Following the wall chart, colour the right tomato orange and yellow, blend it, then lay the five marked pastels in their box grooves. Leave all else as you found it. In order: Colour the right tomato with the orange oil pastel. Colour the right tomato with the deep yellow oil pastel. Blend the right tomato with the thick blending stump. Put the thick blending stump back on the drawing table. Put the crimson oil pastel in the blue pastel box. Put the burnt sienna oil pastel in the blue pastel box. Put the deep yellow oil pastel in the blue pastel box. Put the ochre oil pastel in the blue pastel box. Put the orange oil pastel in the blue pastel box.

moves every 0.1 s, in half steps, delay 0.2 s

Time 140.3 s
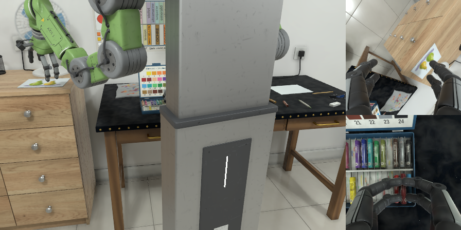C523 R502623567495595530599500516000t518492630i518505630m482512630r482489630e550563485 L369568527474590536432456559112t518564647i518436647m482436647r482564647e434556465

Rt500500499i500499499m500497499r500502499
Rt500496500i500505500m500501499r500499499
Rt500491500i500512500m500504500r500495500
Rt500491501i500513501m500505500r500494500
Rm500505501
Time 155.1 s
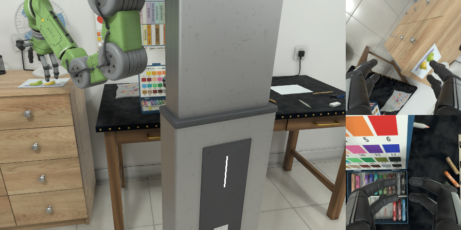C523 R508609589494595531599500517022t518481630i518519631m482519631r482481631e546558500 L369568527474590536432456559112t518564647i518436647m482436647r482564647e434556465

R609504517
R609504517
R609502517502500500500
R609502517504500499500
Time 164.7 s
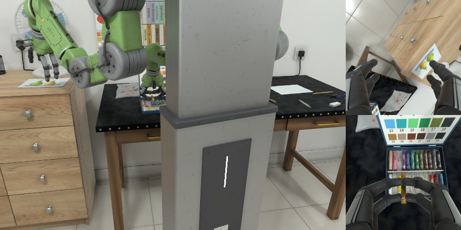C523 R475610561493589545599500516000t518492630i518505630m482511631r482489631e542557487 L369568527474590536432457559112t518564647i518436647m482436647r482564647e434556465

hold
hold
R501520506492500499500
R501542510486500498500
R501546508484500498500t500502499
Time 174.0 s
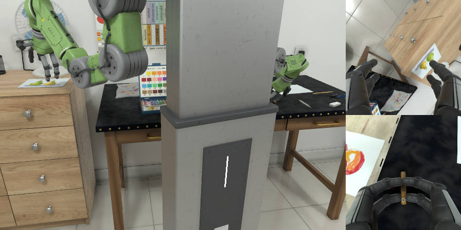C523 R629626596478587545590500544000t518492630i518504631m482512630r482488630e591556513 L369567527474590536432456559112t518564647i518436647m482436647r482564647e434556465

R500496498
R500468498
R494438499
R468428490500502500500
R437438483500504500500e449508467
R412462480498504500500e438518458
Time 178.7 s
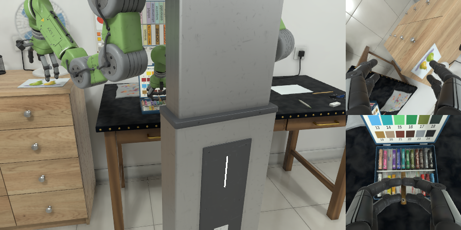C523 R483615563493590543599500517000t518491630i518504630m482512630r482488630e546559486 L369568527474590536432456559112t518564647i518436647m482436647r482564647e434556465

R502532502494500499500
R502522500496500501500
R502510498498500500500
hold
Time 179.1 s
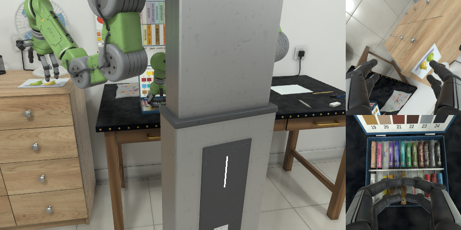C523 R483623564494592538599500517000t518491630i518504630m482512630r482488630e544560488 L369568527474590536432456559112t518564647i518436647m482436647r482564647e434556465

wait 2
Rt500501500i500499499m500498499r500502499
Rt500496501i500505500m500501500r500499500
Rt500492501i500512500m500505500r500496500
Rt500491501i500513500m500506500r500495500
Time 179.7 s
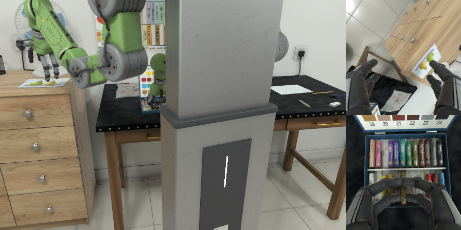C523 R483623564494592538599500517000t518491630i518505630m482512630r482488630e544560488 L369568527474590536432457559112t518564647i518436647m482436647r482564647e434556465

Rt500494500r500495500
Rt500498500
Ri500501500
hold
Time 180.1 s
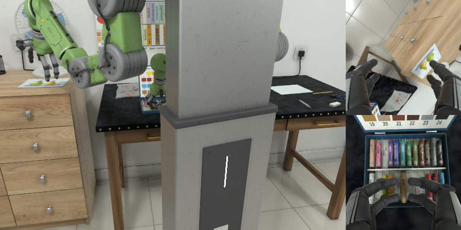C523 R483623564494592538599500517020t518482631i518518630m482518630r482483630e544560488 L369568527474590536432456559112t518564647i518436647m482436647r482564647e434556465

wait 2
R502466500t500499499i500501500m500501500r500499500
R508434503498498500500
R535432517496490501500t500499500
R566452535494482499500i500501500
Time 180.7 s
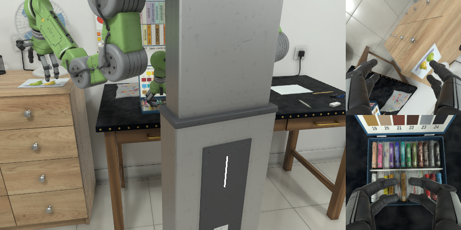C523 R484616564493593537598500517020t518482630i518518630m482518630r482482630e544558488 L369568527474590536432457559112t518564647i518436647m482436647r482564647e434556465

R586476549494476497500
R593494556494476497500
R598500551496478499500
R603500540496478499500
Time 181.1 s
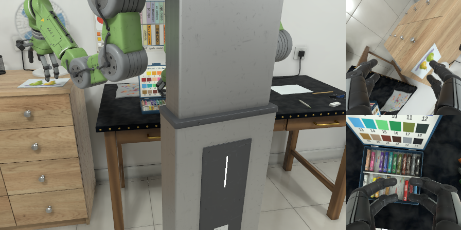C523 R500610573489594532594500533022t518481631i518519630m482519630r482481630e549556489 L369568527474590536432456559112t518564647i518436647m482436647r482564647e434556465

R607500529498480498500
R608500523500480498500
R609502517500482498500
R609502513500482498500
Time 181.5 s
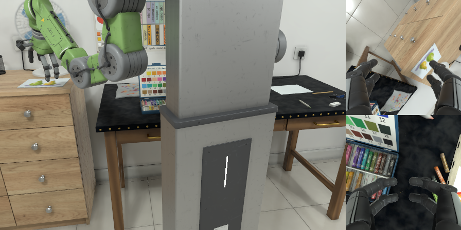C523 R523610581484595527588501548022t518481631i518519630m482519630r482481630e553557489 L369568527474590536432456559112t518564647i518436647m482436647r482564647e434556465

R610502507502482498500
R611502501502482500500
R610502495500482500500
R609500489500482500500
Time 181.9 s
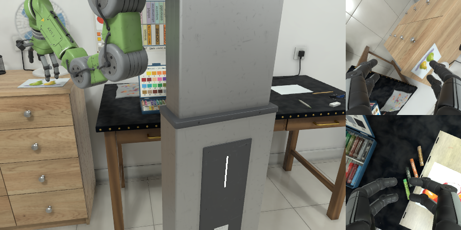C523 R547611582481595525581501559022t518481631i518519630m482519630r482481630e557557489 L369568527474590536432457559112t518564647i518436647m482436647r482564647e434556465

R608502481502482500500
R608502475502480500500
R607502469502478500500
R604502465502478502500
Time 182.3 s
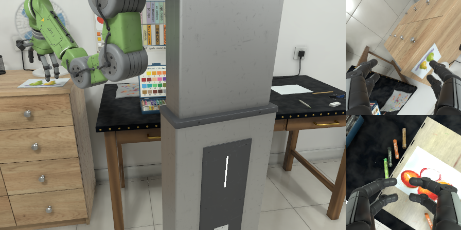C523 R570611579476594523571501570022t518481631i518519630m482519630r482481630e561557491 L369568527474590536432456559112t518564647i518436647m482436647r482564647e434556465

R601502456503478504500
R596502450503476504500
R591502459502476502500
R587502474502478500500
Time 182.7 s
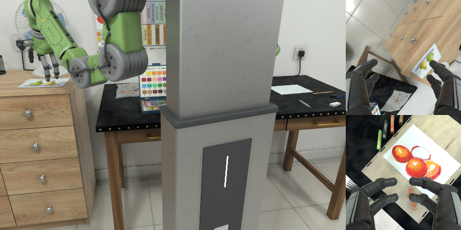C523 R592612569469593521557500582022t518481631i518519630m482519630r482481630e568556493 L369568527474590536432456559112t518564647i518436647m482436647r482564647e434556465

R577502487500482500500
R562502495500486500500
R536500499500492498500
R512498498
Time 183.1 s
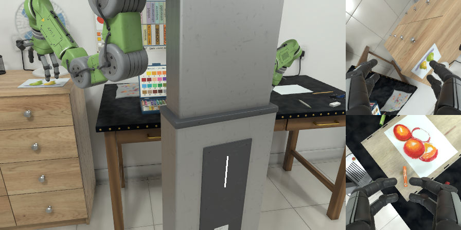C523 R608613566465592517545500589022t518481631i518519630m482519630r482481630e577555499 L369567527474590536432456559112t518564647i518436647m482436647r482564647e434556465

hold
hold
hold
hold
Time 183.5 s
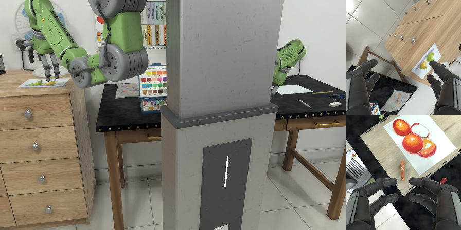C523 R610613566466593517544500590022t518481631i518519630m482519630r482481630e578554499 L369567527474590536432456559112t518564647i518436647m482436647r482564647e434556465

hold
R498498498
hold
hold
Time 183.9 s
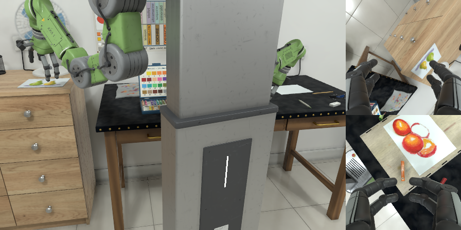C523 R610613566466593517544500590022t518481631i518519630m482519630r482481630e578554499 L369567527474590536432456559112t518564647i518436647m482436647r482564647e434556465

hold
R483510506503500508500
R464524515506500515500
R458532518508500517500
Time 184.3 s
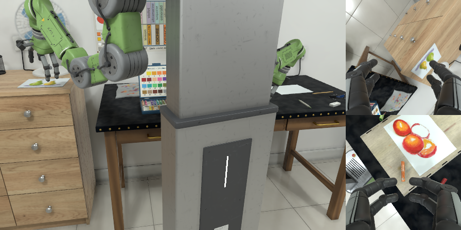C523 R608613566464592518544500590022t518481631i518519630m482519630r482481630e578555499 L369567527474590536432456559112t518564647i518436647m482436647r482564647e434556465

R466534515508500513500
R479536507505500509500
R492534501
R498528498
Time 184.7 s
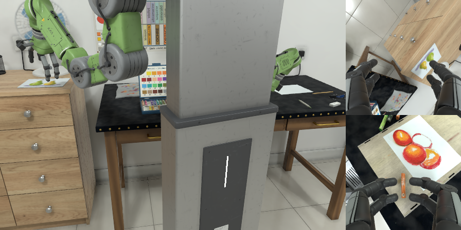C523 R601621570455587521544500590022t518481631i518519630m482519630r482481630e577558499 L369568527474590536432456559112t518564647i518436647m482436647r482564647e434556465

R500520498
R500512498
hold
Rm500501501
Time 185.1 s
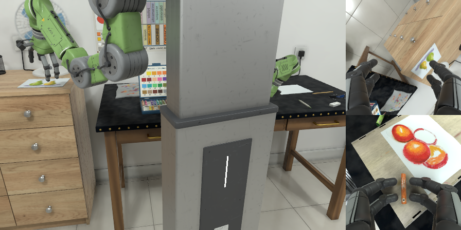C523 R600625570455586522544500590022t518481631i518519630m482518630r482481630e578560500 L369567527474590536432456559112t518564647i518436647m482436647r482564647e434556465

hold
Rt500503500i500497500m500498501r500502501
Rt500505500i500495500m500496501r500504501
Rt500505500
Rt500504500i500495500m500495500r500505500
Rt500503500i500495500m500495500r500505500
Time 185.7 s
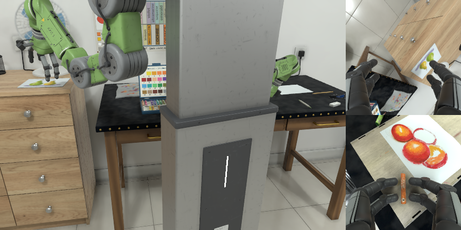C523 R600625570455587522544500590015t518485631i518516631m482516630r482483630e578560500 L369568527474590536432456559112t518564647i518436647m482436647r482564647e434556465

Rt500503500i500495500
Rt500503500i500495500m500496501r500504501
Rt500504500i500495500m500501501r500499501
Rt500504500i500495500
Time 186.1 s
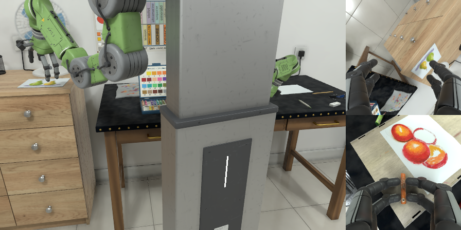C523 R600625570455587522544500590006t518489631i518510631m482512630r482488630e578560500 L369568527474590536432456559112t518564647i518436647m482436647r482564647e434556465

Rt500504500i500496500
Rt500504500i500497500
Rt500500498i500498498m500498499r500502499
Rt500500498i500497497m500497499r500503499
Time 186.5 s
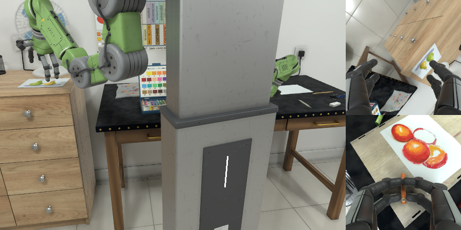C523 R600625570455587522544500590000t518493631i518506631m482512630r482488630e578560500 L369568527474590536432456559112t518564647i518436647m482436647r482564647e434556465

Rt500501498i500496497m500496499r500504499
Rm500496499r500504499
Ri500497499
hold
R500496498
R500468498
R496438501
R471428508497508496500
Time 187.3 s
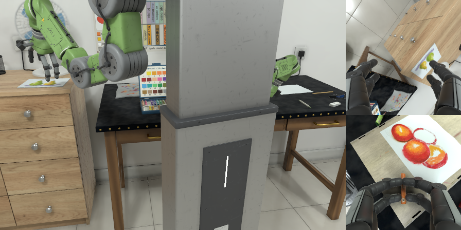C523 R600625570455587522544500590000t518492630i518505630m482511630r482488630e577559499 L369568527474590536432456559112t518564647i518436647m482436647r482564647e434556465

R440438517495518493500
R417462528495526491500
R404486536492530489500
R398496537493528491500
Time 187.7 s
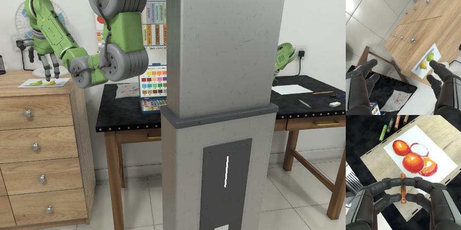C523 R592611573461589524552500585000t518492630i518505630m482511630r482488630e569555495 L369567527474589536432456559112t518564647i518436647m482436647r482564647e434556465

R397498531493526493500
R396498525493524493500
R396498519495524495500
R394498511495522497500
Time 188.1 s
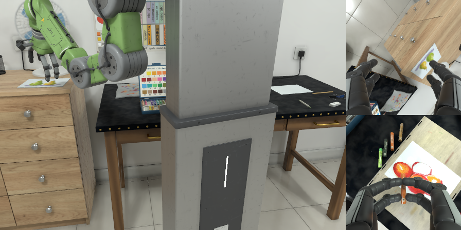C523 R570611581473593525569500572000t518492630i518505630m482511630r482488630e561555492 L369568527474590536432456559112t518564647i518436647m482436647r482564647e434556465

R393498503495522497500
R393498497498522498500
R394498493500520500500
R395498488500520500500
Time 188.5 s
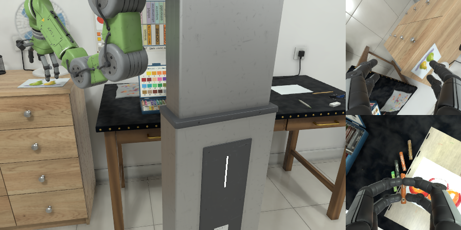C523 R547611583482595525581500559000t518492630i518505630m482511630r482488630e556554490 L369568527474590536432456559112t518564647i518436647m482436647r482564647e434556465

R395500483500520502500
R396498478500520502500
R399498472503520504500t500501499i500498499
R409498454511522507500
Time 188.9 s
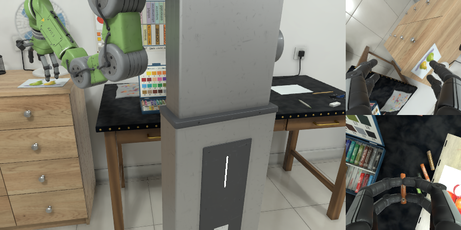C523 R523611581486595528589499546000t518492630i518505630m482511630r482488630e552553489 L369568527474590536432456559112t518564647i518436647m482436647r482564647e434556465

R422500434517522508500
R431500429517524508500
R435498438515524506500
R438500462509520505500
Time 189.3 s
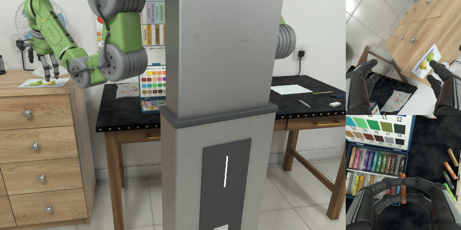C523 R504610570489592538595499530000t518492630i518505630m482511630r482488630e554554480 L369568527474590536432457559112t518564647i518436647m482436647r482564647e434556465

R445502483502516502500
R467500497
R490498499500502502500
hold
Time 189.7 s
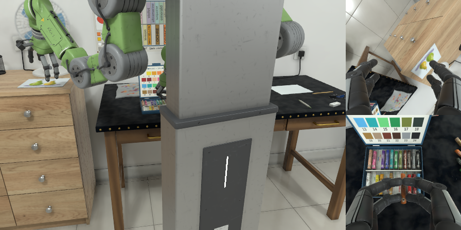C523 R491610564493589545599500517000t518492630i518505630m482511630r482488630e551554482 L369568527474590536432457559112t518564647i518436647m482436647r482564647e434556465

hold
hold
hold
hold
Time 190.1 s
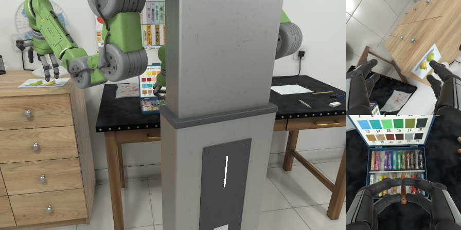C523 R491610563492589545599500516000t518492630i518505630m482511630r482488630e551554482 L369567527474589536432456558112t518564647i518436647m482436647r482564647e434556465

R504500499
R504500499
hold
hold
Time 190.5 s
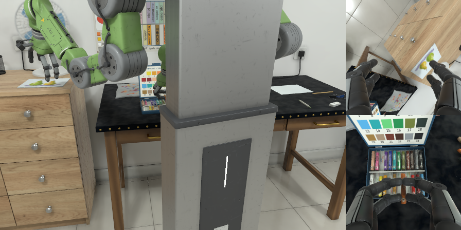C523 R491610564492589545599500516000t518492630i518505630m482511630r482488630e551554482 L369568527474590536432457559112t518564647i518436647m482436647r482564647e434556465

hold
R501522506496500499500
R499544510492500499500
R499548510492500499500
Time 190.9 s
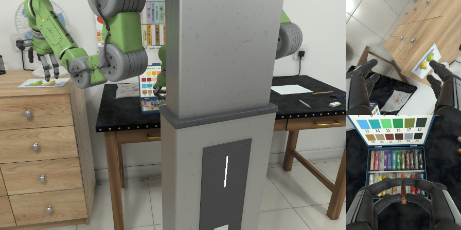C523 R491612564493590544599500516000t518492630i518505630m482511630r482488630e550555482 L369568527474590536432456559112t518564647i518436647m482436647r482564647e434556465

R501542506492500499500
R502532502492500499500
R502520500494500499500
R502510498
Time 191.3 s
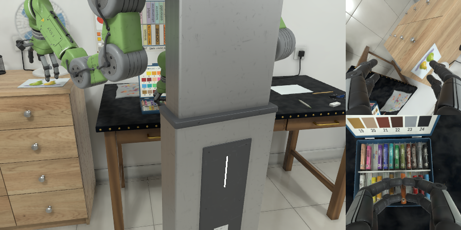C523 R491622566494592538599500516000t518492630i518505630m482511630r482488630e547556486 L369568527474590536432457559112t518564647i518436647m482436647r482564647e434556465

hold
Rt500502500i500497499
hold
hold
Rt500502499
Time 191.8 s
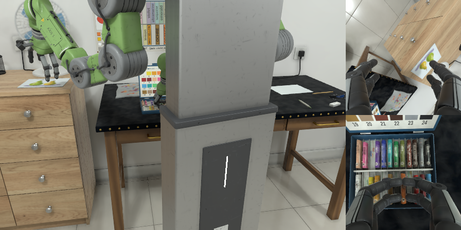C523 R491623566494593536599500516000t518492631i518505631m482511630r482488630e547557487 L369568527474590536432457559112t518564647i518436647m482436647r482564647e434556465

Rt500500499i500499499m500497499r500503499
Rt500496499i500505499m500501499r500499499
Rt500491500i500511500m500505500r500496500
Rt500491500i500512500m500506500r500494500
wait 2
Rr500499500
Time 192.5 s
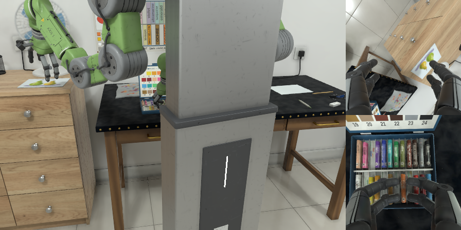C523 R491623566494593536599500516017t518483630i518516630m482517630r482483630e547557487 L369568527474590536432456559112t518564647i518436647m482436647r482564647e434556465

hold
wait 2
R502470500t500498500i500503500m500503500r500497500
R502440498t500492501i500508500m500508500r500492500
R500426498t500487501i500513500m500514500r500486500e500488500
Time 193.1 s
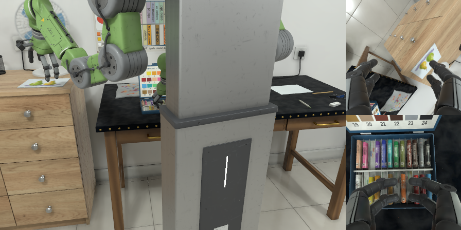C523 R491621566494593536599500516020t518482630i518518630m482518631r482482630e547556487 L369568527474590536432457559112t518564647i518436647m482436647r482564647e434556465

R495426497498500500500t500485505i500517507m500517507r500483507e495500505 Le498500502
R493428495t500485510i500518514m500519514r500482514
R489428495496500499500t500485514i500515514m500515514r500485514
R489432493i500510509m500510509r500490509
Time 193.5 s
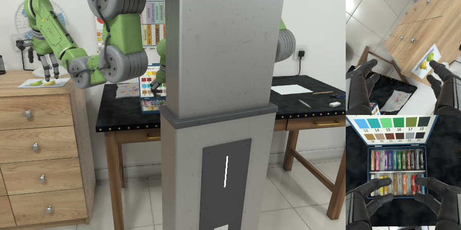C523 R490605565494593536599500516055t518465636i518536637m482536637r482464637e547554487 L369568527474590536432456559112t518564647i518436647m482436647r482564647e434556465

R489440493496500499500
R494464497
hold
Rt500499500
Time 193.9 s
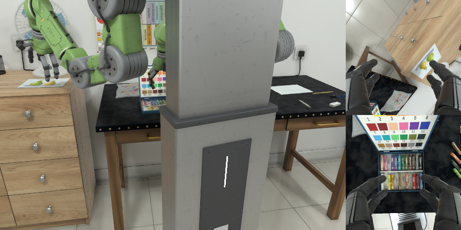C523 R487593564494594534599500517075t518455647i518546646m482546646r482454646e544549489 L369568527474590536432456559112t518564647i518436647m482436647r482564647e434556465

hold
Rt500499500
hold
R502498498
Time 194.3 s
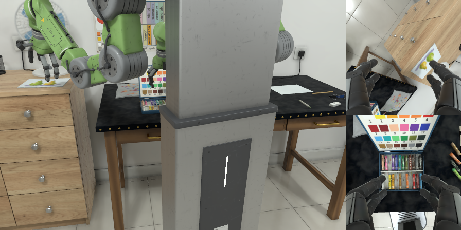C523 R487594564495594534599500516076t518454647i518546646m482546646r482454646e544549489 L369568527474590536432456559112t518564647i518436647m482436647r482564647e434556465

hold
hold
hold
hold
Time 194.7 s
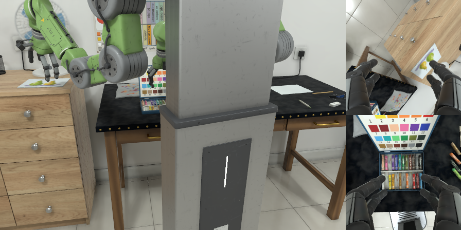C523 R487593564495594534599500516076t518454646i518546646m482546646r482454646e544549489 L369568527474590536432456559112t518564647i518436647m482436647r482564647e434556465

done
